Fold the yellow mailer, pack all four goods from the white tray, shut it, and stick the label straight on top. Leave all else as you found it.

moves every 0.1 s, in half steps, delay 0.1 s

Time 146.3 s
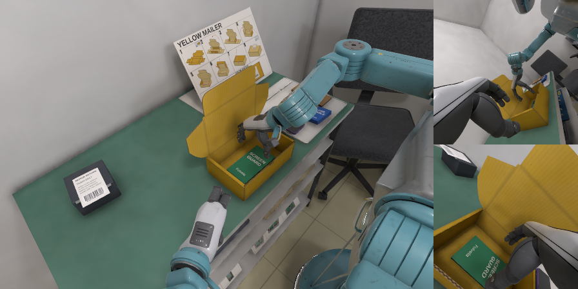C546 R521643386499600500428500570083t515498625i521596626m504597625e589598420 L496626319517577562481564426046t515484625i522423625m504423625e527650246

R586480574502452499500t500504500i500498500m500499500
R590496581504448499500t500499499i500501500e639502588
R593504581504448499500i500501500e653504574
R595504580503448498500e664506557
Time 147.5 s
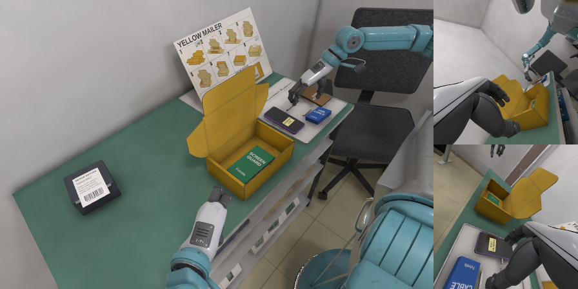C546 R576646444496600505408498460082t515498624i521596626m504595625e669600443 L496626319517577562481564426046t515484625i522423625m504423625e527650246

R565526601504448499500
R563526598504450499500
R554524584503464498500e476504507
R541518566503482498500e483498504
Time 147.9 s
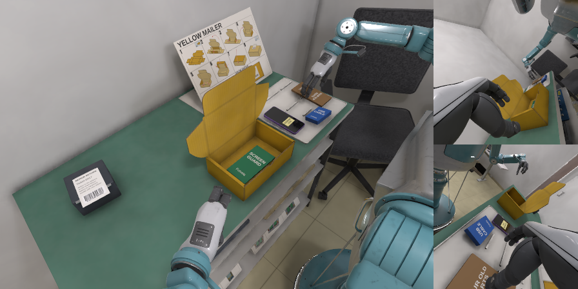C546 R588650462493600505425498434082t515498624i521596626m504595625e668602443 L496626319517577562481564426046t515484625i522423625m504423625e527650246

R523510537
R508504512502498499500
hold
hold
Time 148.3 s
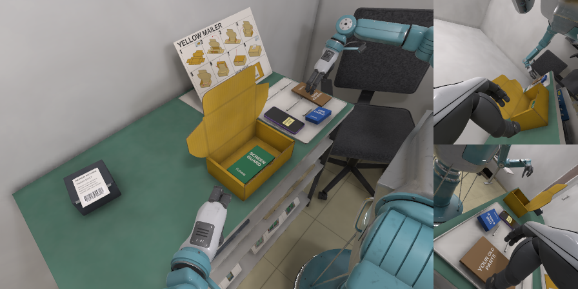C546 R592652469494600506428499430082t515498624i521596626m504595625e666602444 L496626319517577562481564426046t515484625i522423625m504423625e527650246

R501528502
R502552506
R501550504
R497532499
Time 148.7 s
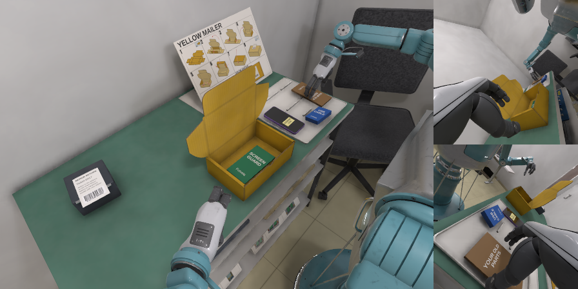C546 R592659470494600506428500430082t515498624i521596626m504595625e666604444 L496626319517577562481564426046t515484625i522423625m504423625e527650246

R488518486
R480510478
R484506484
R494508495
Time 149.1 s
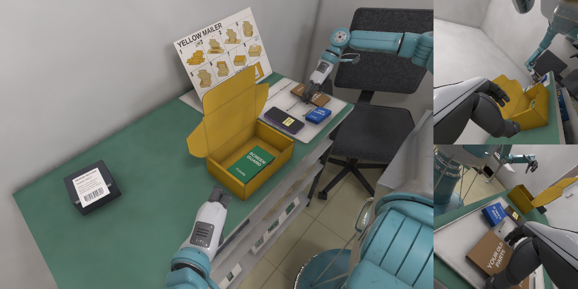C546 R589663467494600506428500430082t515498624i521596626m504595625e665606444 L496626319517577562481564426046t515484625i522423625m504423625e527650246

hold
hold
Rt500505500i500498500m500497500
Rt500507500i500496500m500495500
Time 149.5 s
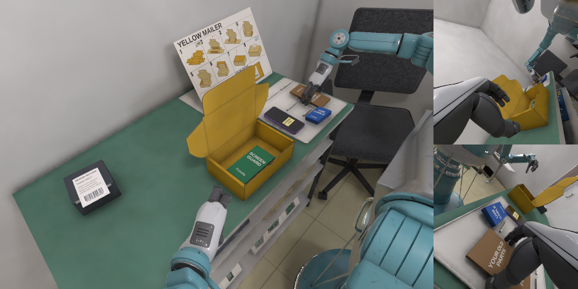C546 R589664467494600506428500430082t515498624i521595626m504595625e664607444 L496626319517577562481564426046t515484625i522423625m504423625e527650246

Rt500507500i500496500m500495500
Rt500507500i500496500m500495500
Rt500501500i500496500m501500500
Rt500506501i500498500m500499500
Rt500512501i500495501m500497500
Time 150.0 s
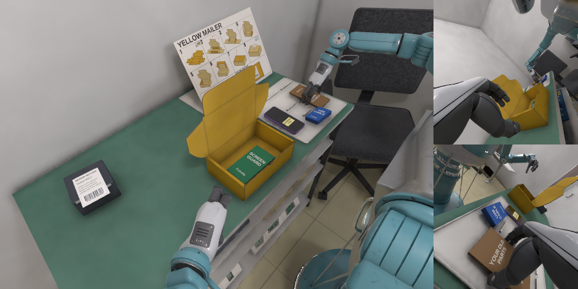C546 R589664467494600506428500430074t516503624i521591625m504592625e664607444 L496626319517577562481564426046t515484625i522423625m504423625e527650246

Rt500519500i500491501m500494500
hold
Ri500490500m500493499
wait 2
R500492500t501517499
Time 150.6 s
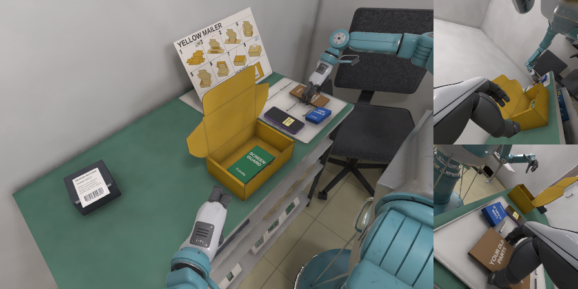C546 R589663467494600506428500430071t515505625i521591626m504592625e664607444 L496626319517577562481564426046t515484625i522423625m504423625e527650246

R502480499
R504462495500504500500
R505448489500510500500
R497438468497526499500
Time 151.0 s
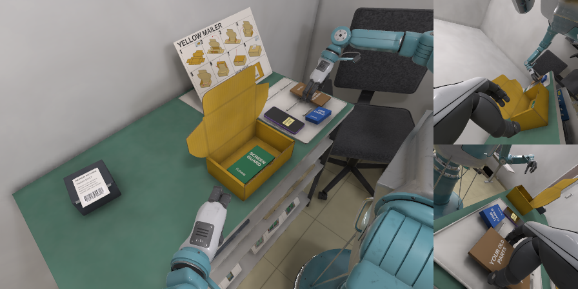C546 R590658466494600506427500432071t516505624i521591626m504592625e667604444 L496626319517577562481564426046t515484625i522423625m504423625e527650246

R483434444497542499500
R466446419497550499500e544472486
R454460405496554501500
R448470400494556502500
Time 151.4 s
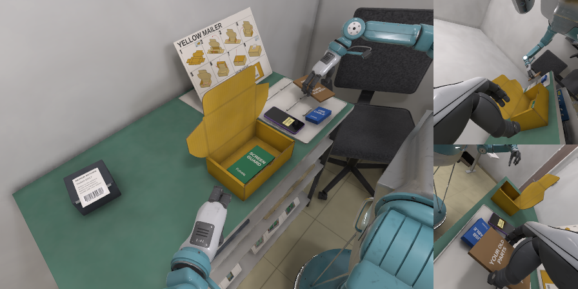C546 R586647455496600507412500453071t516505624i521591626m504592625e674600442 L496626319517577562481564426046t515484625i522423625m504423625e527650246

R447472398494556502500
R442476399496556501500
R436480404496556501500
R427486412495556503500e395488524
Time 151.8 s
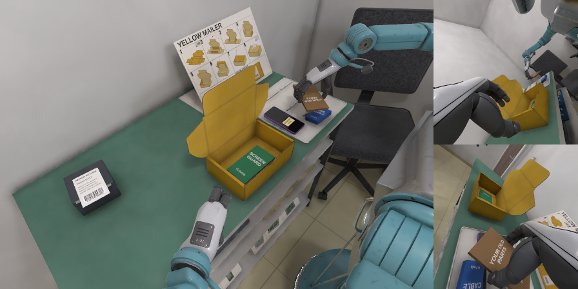C546 R573640431499600505400499498071t516505624i521591626m504592625e665597445 L496626319517577562481564426046t515484625i522423625m504423625e527650246

R419492418495556503500
R414496421496556501500
R410498423496558501500
R410500423496558501500e326490463
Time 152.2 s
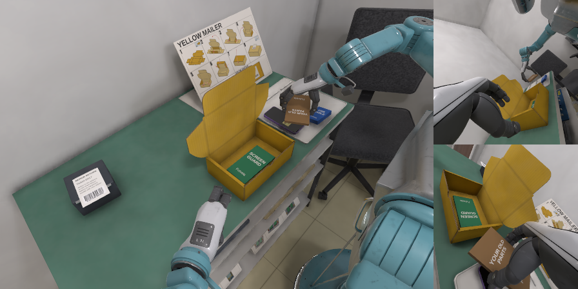C546 R558639415500600503406499533071t516505624i521591626m504592625e642595447 L496626319516577562481564425046t515484625i522423625m504423625e527650246

R412500422497554502500e338488445
R412500422498544501500e354494431
R412502422498532501500e375498421
R413506427498516501500e399500421
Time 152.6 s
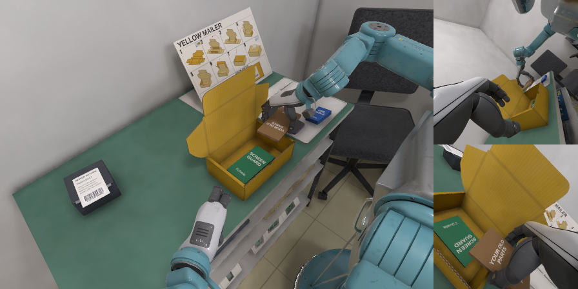C546 R536639397501600500428500569071t516505624i521591626m504592625e601594431 L496626319517577562481564425046t515484625i522423625m504423625e527650246

R416508432e419502425
R430508444e438504436
R446506457e455504449
R470504477e479502473
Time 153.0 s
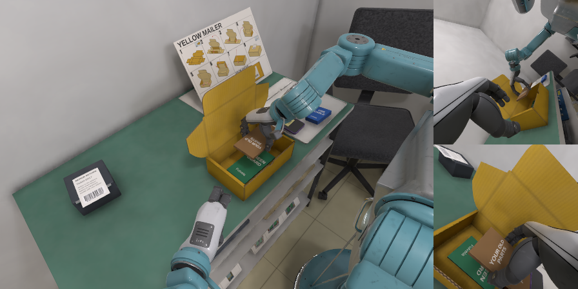C546 R520640383501600500431500572071t516505624i521591626m504592625e586594417 L496626319517577562481564425046t515484625i522423625m504423625e527651246

hold
hold
hold
R498518501
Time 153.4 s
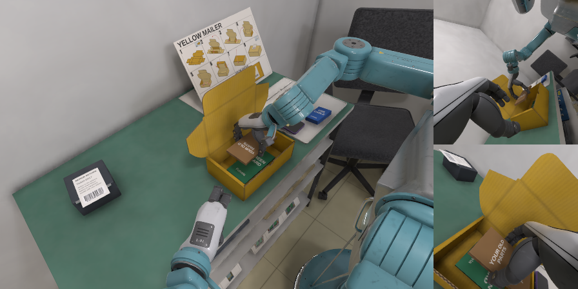C546 R517641382500600500431500572071t516505624i521591626m504592625e586594416 L496626319517577562481564426046t515484625i522423625m504423625e527650246

R498540501
R498566501
R497582502
R498574501
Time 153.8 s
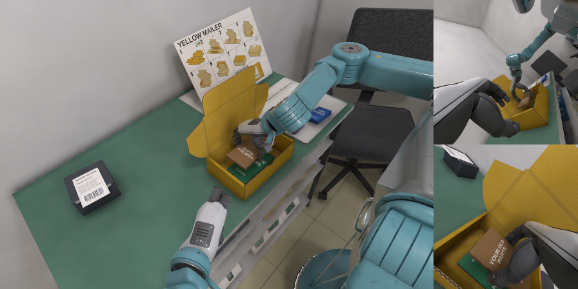C546 R517649382500600500430500572071t516505624i521591626m504592625e586599416 L496626319517577562481564426046t515484625i522423625m504423625e527650246

R498552501e502546496
R500532500e503536498
R501520502t501512500i500492501m500495500
Rt500504500i500497500m500498500
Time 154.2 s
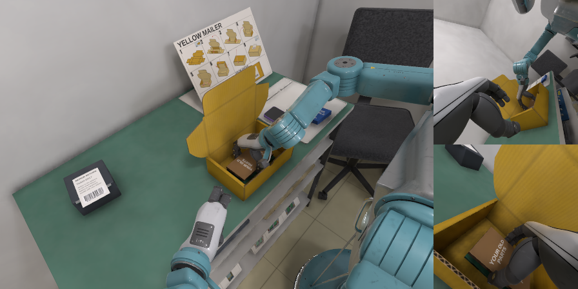C546 R516661382500600500430500572071t516505624i521591626m504592625e586608416 L496626319517577562481564426046t515484625i522423625m504423625e527651246

Rt500499500i500501500m500501500
Rt500499500i500501500m500501500
Rt500499500i500502500m500502500
Rt500498500i500502500m500503500
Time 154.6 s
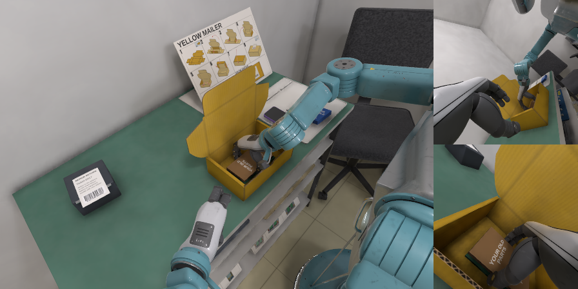C546 R517662382500600500430500572075t516503624i521593626m504593625e587609416 L496626319517577562481564426046t515484625i522423625m504423625e527650246

Rt500494500i500504500m500504500
Rm500502500
Rt499497500i500501500
hold
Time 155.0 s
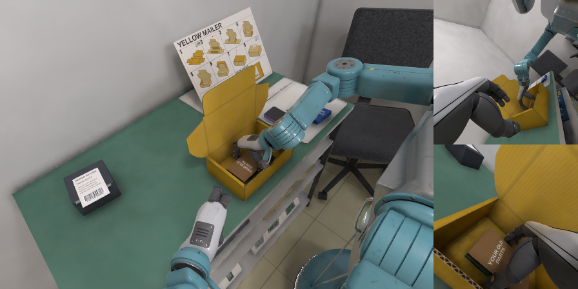C546 R517662382500600500430500572084t515497624i521596626m504596625e586609416 L496626319517577562481564426046t515484625i522423625m504423625e527650246

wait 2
R502474499
R502444499
R503418498
R509408503500496500500t500503500i500498500m500497500e502438510
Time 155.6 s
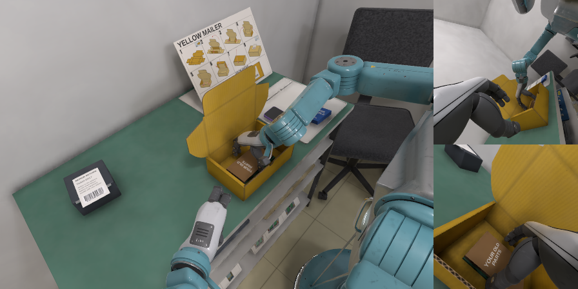C546 R517654382500600500430500572084t515497624i521596626m504596625e586604416 L496626319517577562481564426046t515484625i522423625m504423625e527650246

R530420523502476499500t500502500i500499500m500499500e535440547
R555442544504452499500t500507501i500496501m500498500e572462579
R571472560504438499500t500502500i500497500m500497500e603488596
R577492568503432498500t500505500i500497500m500498500e627502595
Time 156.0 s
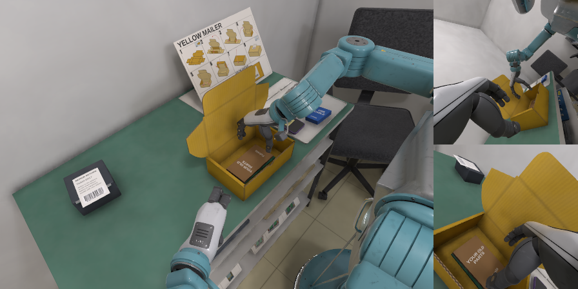C546 R523640387500600502419499558079t515501625i521594626m504595625e594596425 L496626319517577562481564426046t515484625i522423625m504423625e527650246

R581502571503430498500t500499499i500501499m500498500e640510583
R581504571502430499500t500501500i500500499e645510565
R581506571503430498500t500498500
R579504572503430498500
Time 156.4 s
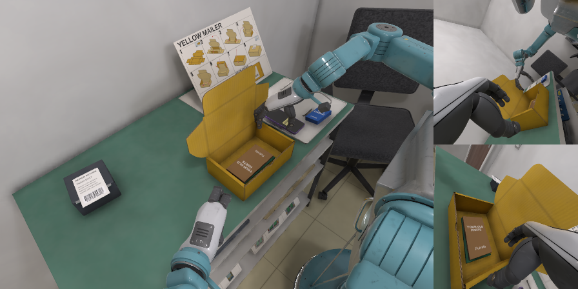C546 R540639402499600504401498511074t515503624i521592625m504592625e622597443 L496626319517577562481564426046t515484625i522423625m504423625e527651246

R576508574503430498500
R566516578502430499500
R538534583502430499500
R512552584503434501500
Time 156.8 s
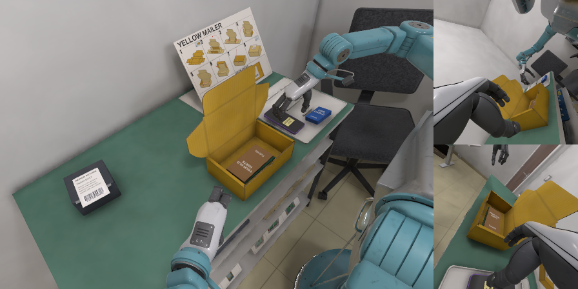C546 R557641420496600506411499454075t515502625i521591625m504592625e648601447 L496626319517577562481564426046t515484625i522423625m504423625e527650246

R493556571502452499500
R487546555502472499500
R492526530
R498510511503496501500
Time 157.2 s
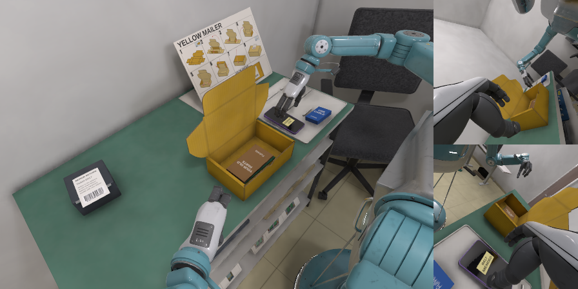C546 R556651432494600505429499430075t515502625i521591625m504592625e644606446 L496626319517577562481564426046t515484625i522423625m504423625e527650246

hold
hold
R500528500
R501554502
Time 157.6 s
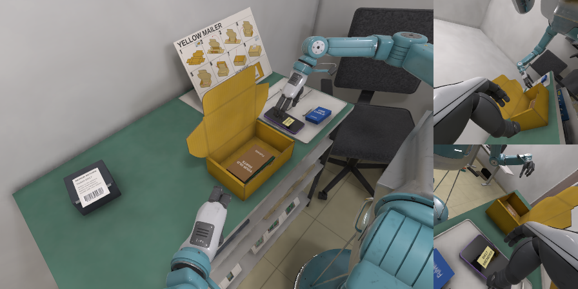C546 R556652434494600506430500428075t515502625i521591625m504592625e644607446 L496626319517577562481564426046t515484625i522423625m504423625e527650246

R501552502e499516498
R501532502
R508516509500500500500
R516510516
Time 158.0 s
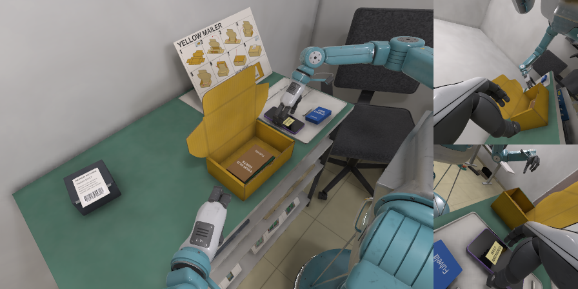C546 R556661434494600506430500428075t515502625i521591625m504592625e644610446 L496626319517577562481564426046t515484625i522423625m504423625e527651246

R512508514i500500501
R503510505
R500506500
hold
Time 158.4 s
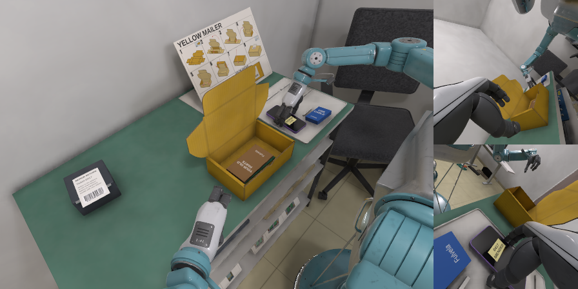C546 R558663436494600505430500429075t515502625i521593625m504592625e646610446 L496626319517577562481564426046t515484625i522423625m504423625e527651246

Rt500502500i500498500m500497500
Rt500504500i500501500m500495500
Rt500504500m500495500
Rt500504500m500501500
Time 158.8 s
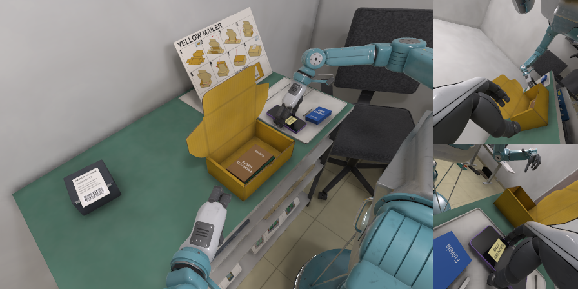C546 R558664436494600506430500429071t515505625i521593626m504588625e646611446 L496626319517577562481564426046t515484625i522423625m504423625e527651246

Rt500504500i500501500m500502500
Rt499500500m500499500
Rt500505500i500497500m500496500
Rt500511500i500492501m500494500
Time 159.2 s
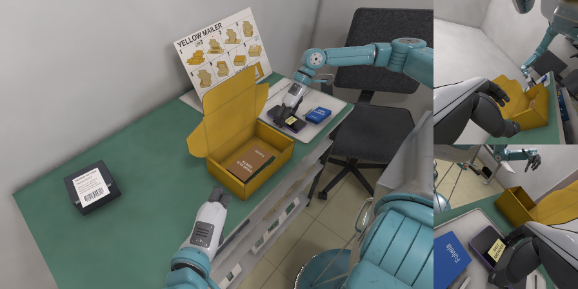C546 R558664436494600506430500429069t515507625i521593626m504589625e646611446 L496626319517577562481564426046t515484625i522423625m504423625e527651246

Rt501516499i500490500m500494499
Ri500493500m500494499
Rt500515499i500492500m500492499
Ri500491500m500491499
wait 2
R500492500
R500482500
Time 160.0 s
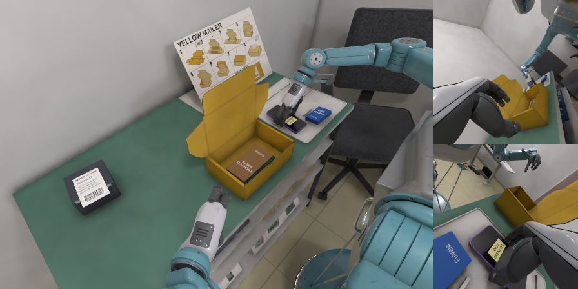C546 R558664436494600506430500429065t515509625i521589626m504588625e646610446 L496626319517577562481564426046t515484625i522423625m504423625e527651246

R503470498
R505460494500504500500
R508446487498522501500
R511436478497540499500
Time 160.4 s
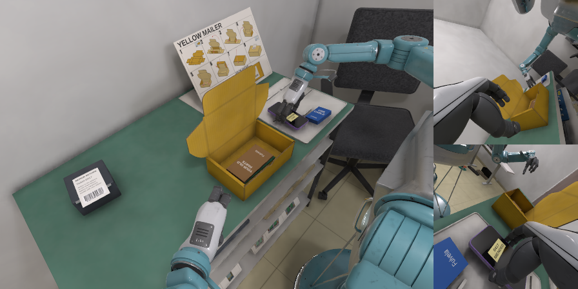C546 R559658436494600506429500429065t515509625i521589626m504588625e647608446 L496626319517577562481564426046t515484625i522423625m504423625e527651246

R514438464497552499500e543460502
R513444452496556501500
R505452441496558501500
R493460434496558501500
